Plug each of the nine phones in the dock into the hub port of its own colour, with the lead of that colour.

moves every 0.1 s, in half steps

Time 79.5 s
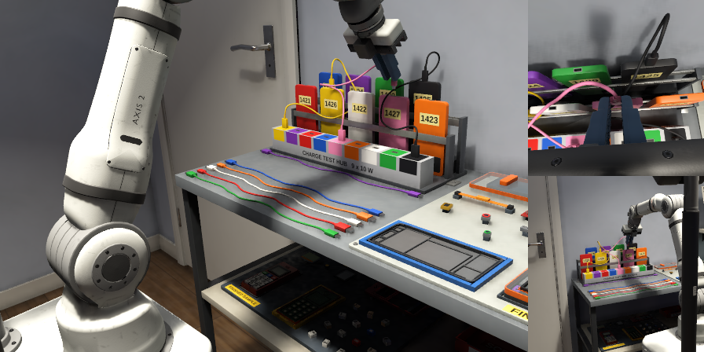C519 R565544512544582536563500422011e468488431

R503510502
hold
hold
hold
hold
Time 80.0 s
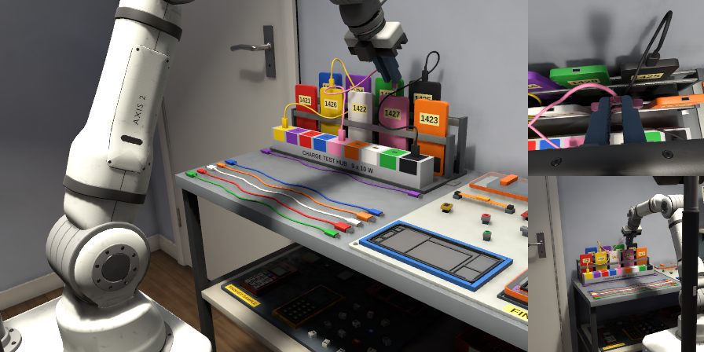C519 R565545512544582536563500422011e468489431

hold
R499500494
R501500488
R504502485
R506506485
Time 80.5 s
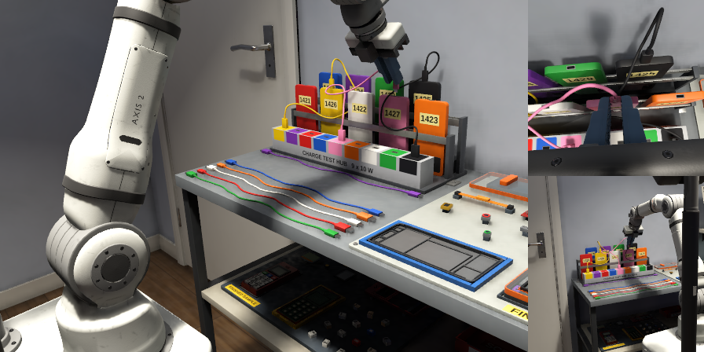C519 R566546510544582536563500422011e468488431

R506508489
R505508494
R501506498
R500506500
R497502508
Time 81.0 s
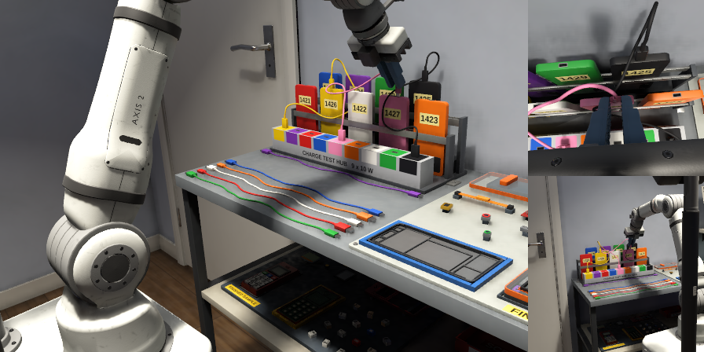C519 R566547509544582536563500422011e468488430

R494500515
R491500518
R491500518
R492500517
R494500515
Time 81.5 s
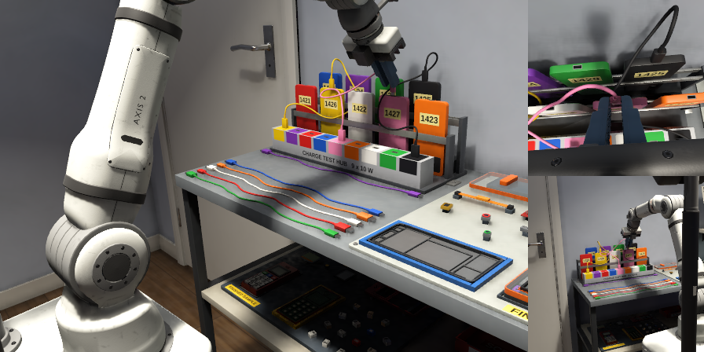C519 R564547513544582536563500422011e468489432

R499500504
R502498494
R503498490
R503500490
hold
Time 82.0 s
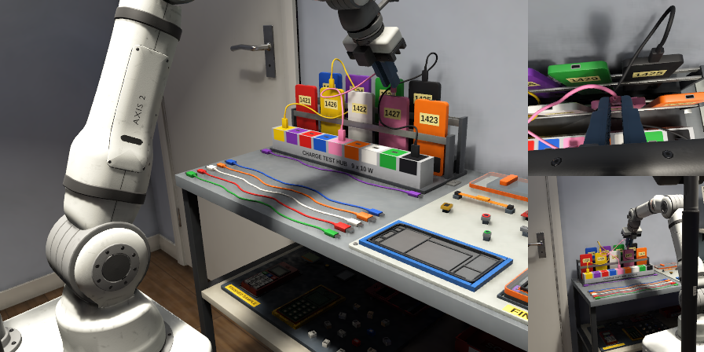C519 R565547512544582536563500422011e468489432

hold
hold
R501504498
R501508498
R501512498
R500516500
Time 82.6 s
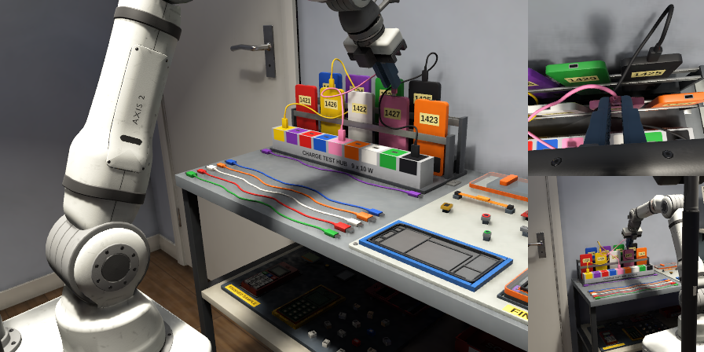C519 R565548512545582536563500422011e468489431

R502522501
R502528501
R502532501
R503536502
R503530502
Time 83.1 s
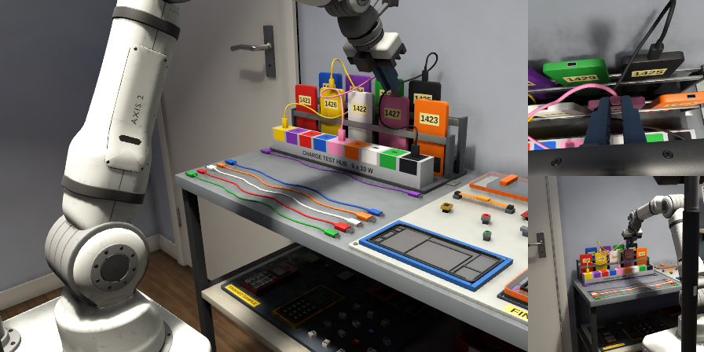C519 R565550512546580537563500422011e468488431

R502528501
R502514501
R500502500
R500496500
R500494500
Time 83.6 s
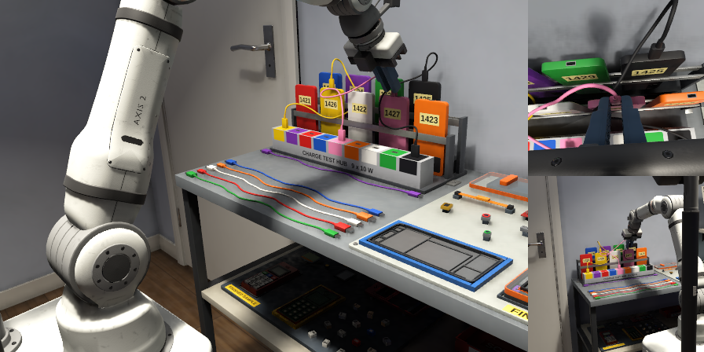C519 R565550512544582536563500422011e469489432

R500492500
hold
hold
R500492500501500498517
hold
hold
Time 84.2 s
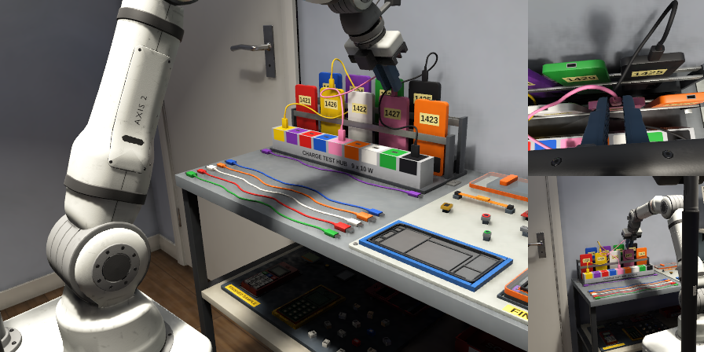C519 R565549512544582536563500422019e469489432

R498502499
hold
hold
hold
hold
R494490495500500500496
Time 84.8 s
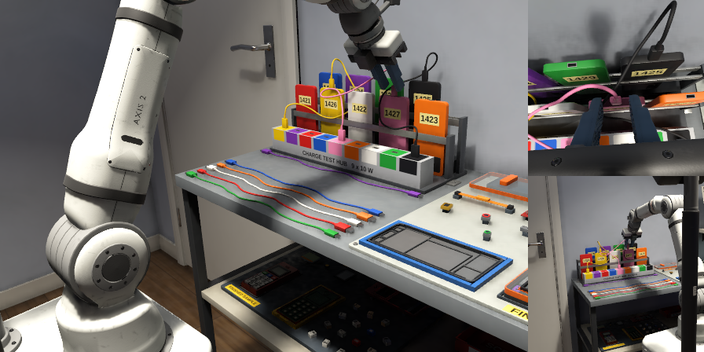C519 R565549512544582536563500422028e469489432

R488478489
R477458481500504503500
R466446475501506508500
R452450477502512517500
R444466481502516524500
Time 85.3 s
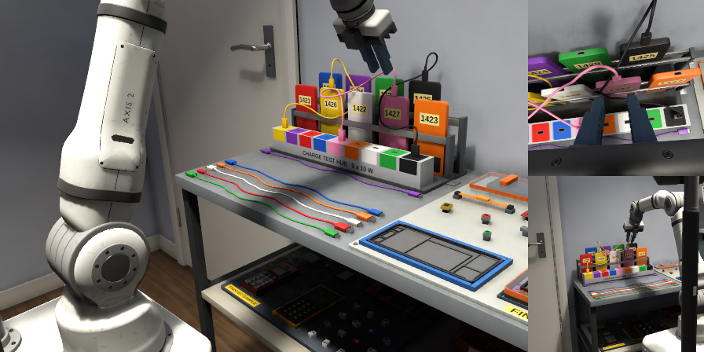C519 R557539507540585534558506419024e463486427

R438488489503520530500
R434500491502522531500
R434510495503522532500
R436516499503522532500
R441524509502522534500
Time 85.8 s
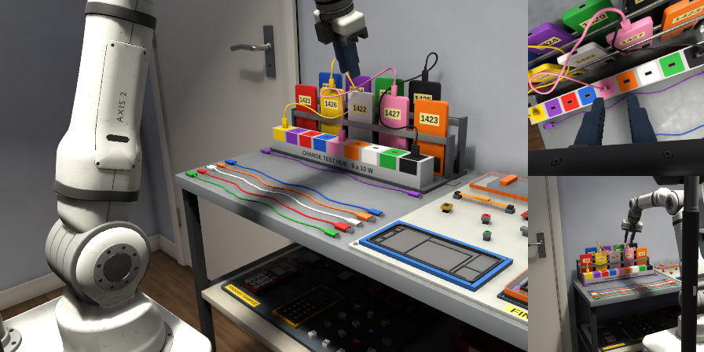C519 R542539505523592531540520411024e459485425

R445532517502522534500
R449538522502524534500
R447540521503524532500
R448540523503522532500
R448540523503522532500
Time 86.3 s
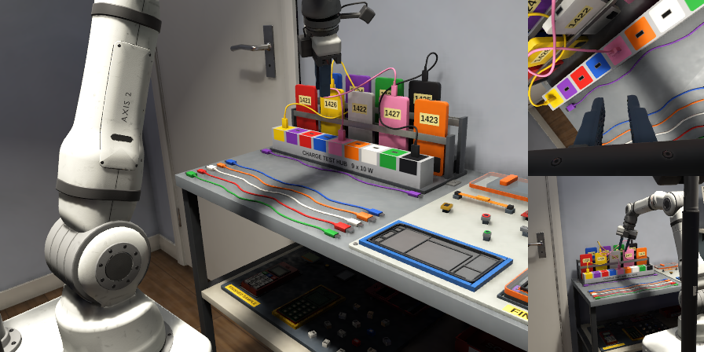C519 R527550511500595531511531406024e461485428

R451540523503522532500
R451538523503522532500
R449540522503522532500
R448540523503522532500
R448540523503522532500
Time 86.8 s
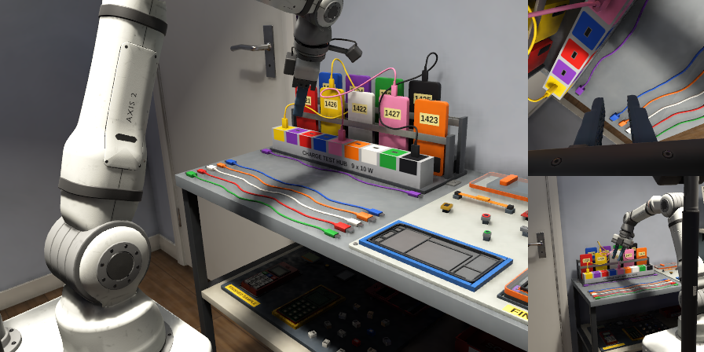C519 R514560517480591536483533407024e462487431

R448538523503522532500
R447536521503522532500
R444534521503524532500
R444532521503524532500
R442532521503522532500
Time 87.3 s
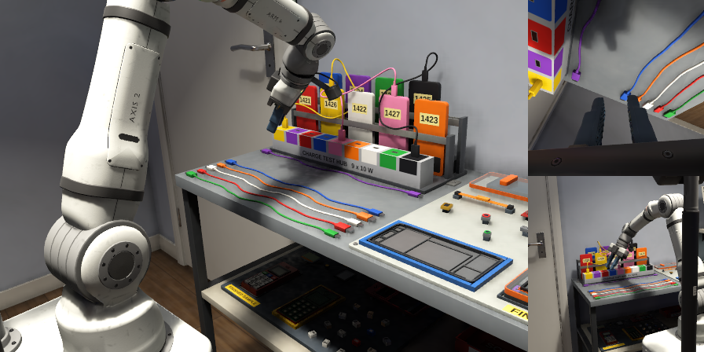C519 R500569523463582544456526414024e463488433

R442532521503522532500
R442532521503522532500
R443530520503522532500
R443530520503522532500
R450532520502522531500
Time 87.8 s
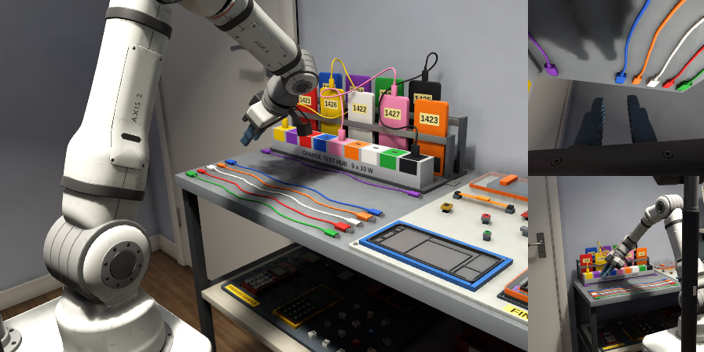C519 R485577528451568555434512426024e463488436

R458536519503522530500
R475538517503518527500
R489536512502514521500
R500526507502510514500
R503514502
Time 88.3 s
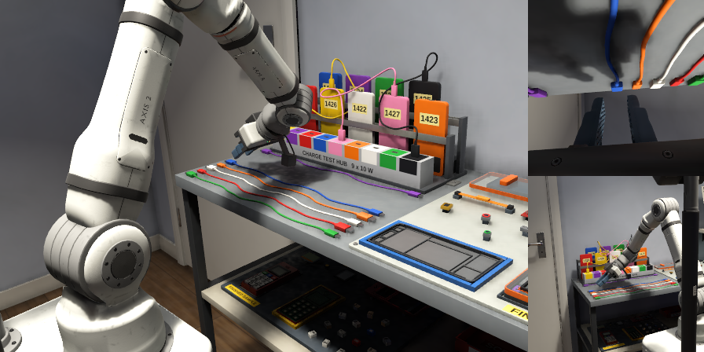C519 R481586532447557563424500435024e467491441

hold
R502500501500500500500
hold
hold
R491504508500502500496
R481508518
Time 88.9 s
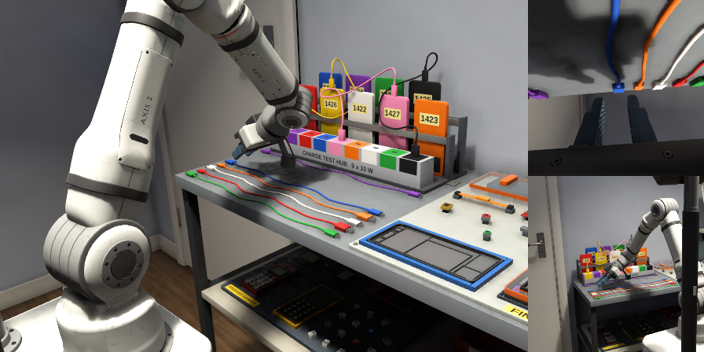C519 R481586532447557563423500436024e467492441

R471514529500504500500
R469518532500506500500
R474520525
R484520515
R494516508
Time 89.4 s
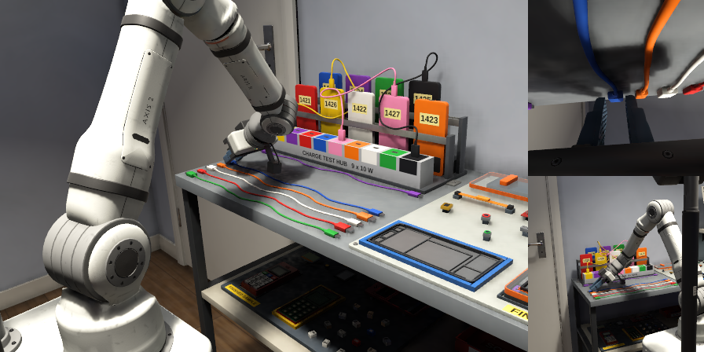C519 R475591539449557564422500438020e466493446

R496510505
R499504502
hold
hold
R500502500500500500480
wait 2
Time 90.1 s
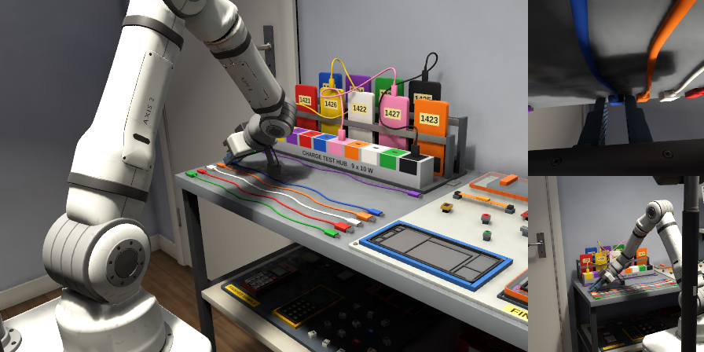C519 R475592539450557565421501438016e466494447

hold
hold
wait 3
R498494499498500499500
R498484499498498496500
R502468497498492489500
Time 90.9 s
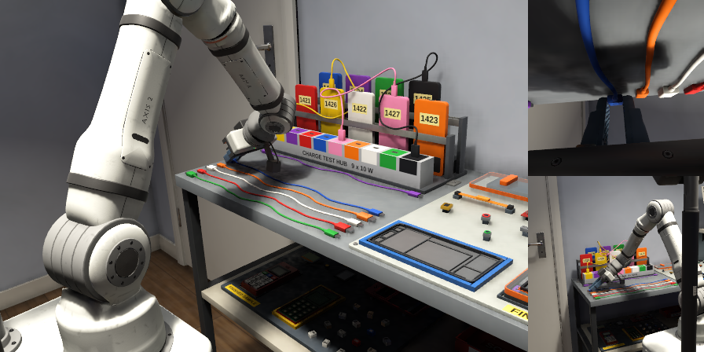C519 R474590539450558564422502437015e465493446

R508456496498486483500
R512446497498482476500
R515446496497478470500
R516444495497476468500
R516444495497476468500
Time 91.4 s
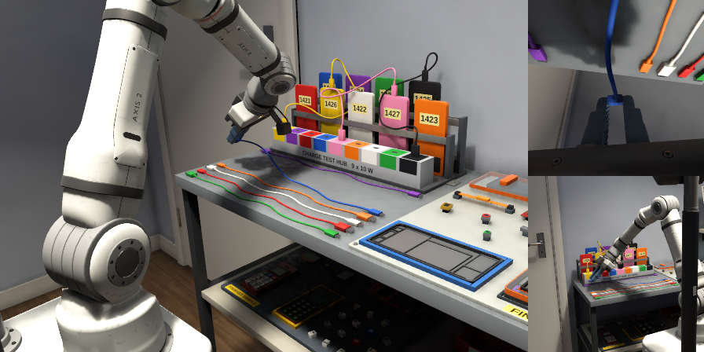C519 R478576538455571554437517424015e460489440

R516444495497478468500
R518446493497478468500
R520450493494476468500
R528454493495476466500
R536462492497476468500
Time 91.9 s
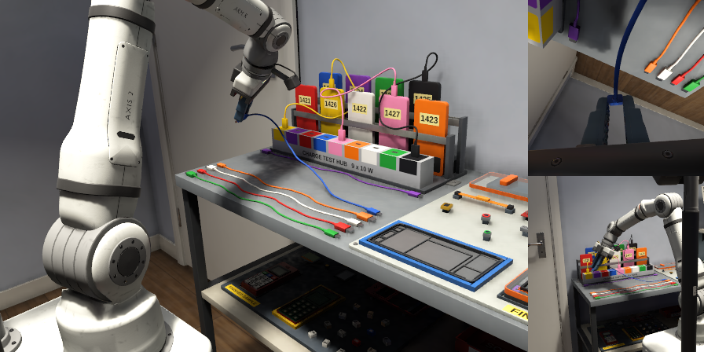C519 R483564536468585543460529413015e456487436

R544470488497478468500
R548474489495478469500
R550474490497476468500
R550474490497476468500
R551476488497478468500
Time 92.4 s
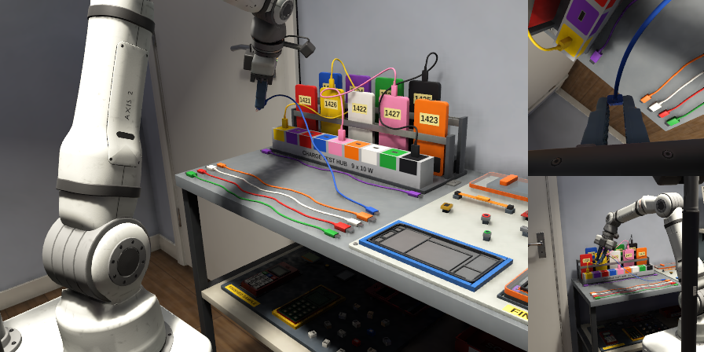C519 R496557533485592535488534407015e456486435

R550476487497478468500
R548476489497476468500
R548474489497476468500
R548478489495476466500
R548486489495478466500
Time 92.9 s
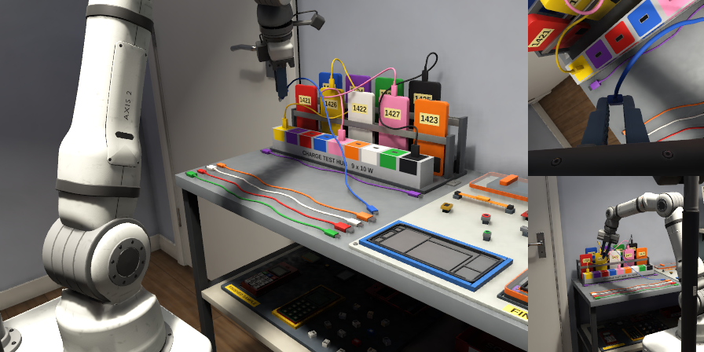C519 R507551531503595531514531406015e456486434

R549498491497478468500
R549512491497476468500
R549522491497476468500
R547528490497478468500
R547530490497478468500
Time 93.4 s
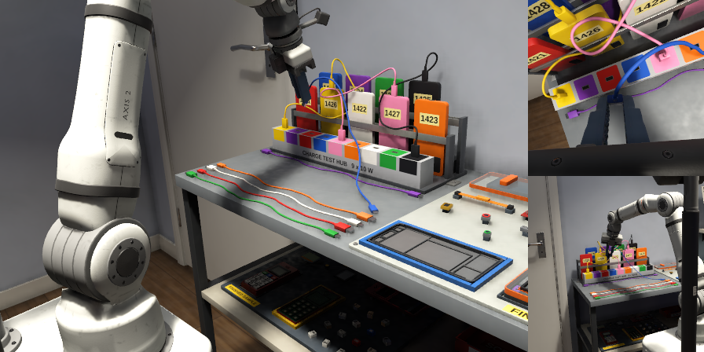C519 R521555528526591531543518411015e456486433

R546532492497478468500
R542536494497478468500
R534544501497478470500
R525550503496480475500
R515548506497486480500
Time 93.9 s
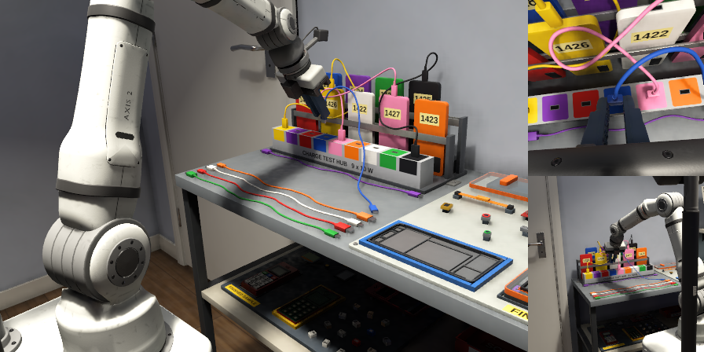C519 R530566528542584535561502421015e456486434

R508540506500492487500
R505524504
R503510502
hold
R500500500
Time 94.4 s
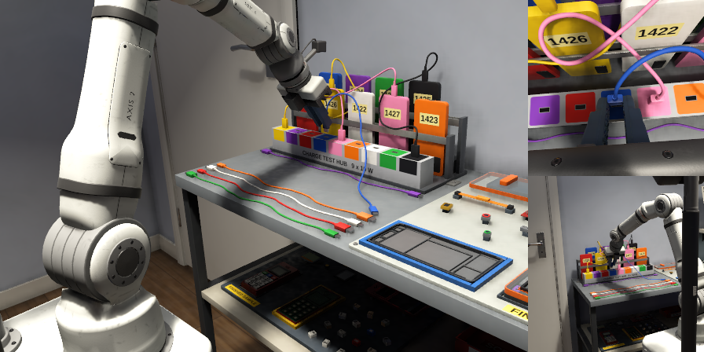C519 R531570529545582536563500422015e457487436

hold
hold
R498504499
R498510499
R500512500
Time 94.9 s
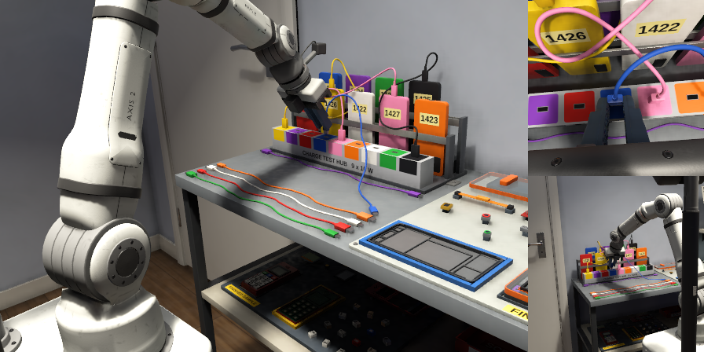C519 R531572529544582536563500422015e458487436

R500510500
R501510498
R500510500
R500512500
R500514500
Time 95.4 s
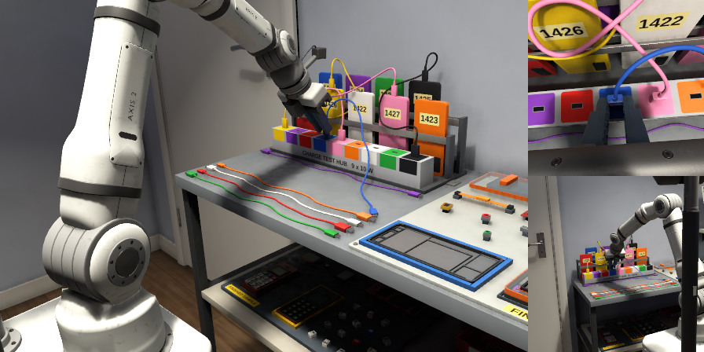C519 R531574529545582536563500422015e458487437

R500520500
R502526501
R502532501
R502536501
R503530500
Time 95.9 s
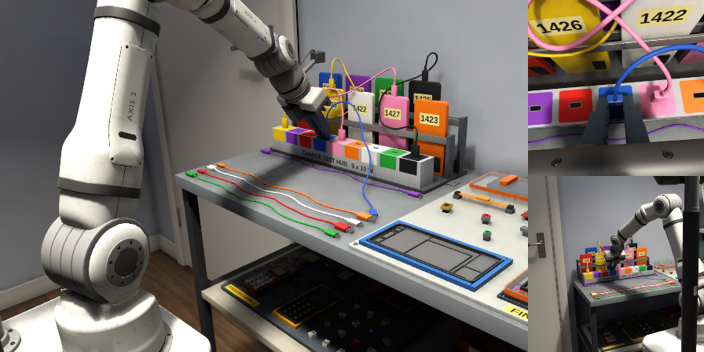C519 R531576529546580537563500422015e458488438

R503528500
R503518500
R501506498
R501502498
R501498498
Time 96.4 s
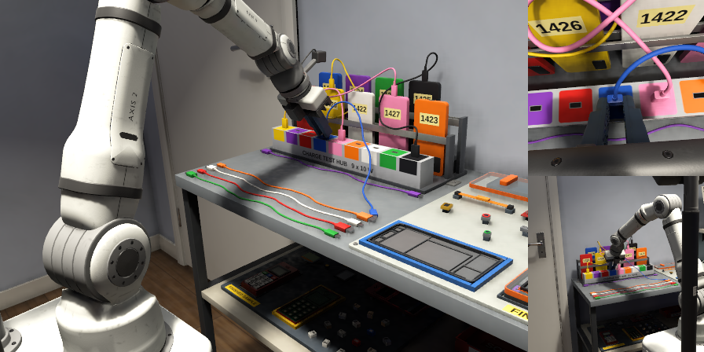C519 R531576529545582537563500422015e458488437

hold
hold
R501498498498500499513
hold
hold
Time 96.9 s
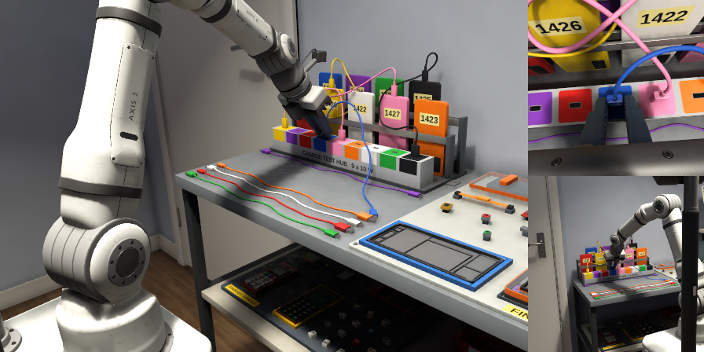C519 R531576529545582536563500422023e458488437

R500498500500500500500
hold
hold
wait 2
R495490494500500500492
R488476489
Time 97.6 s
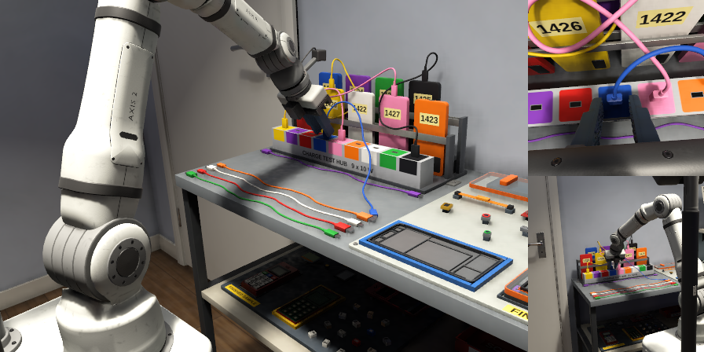C519 R530574528544582536563500422025e458488437

R477456481493496502500
R471446471488494506500
R480452460479490512500
R491468451472488514500
R504490448468486516500
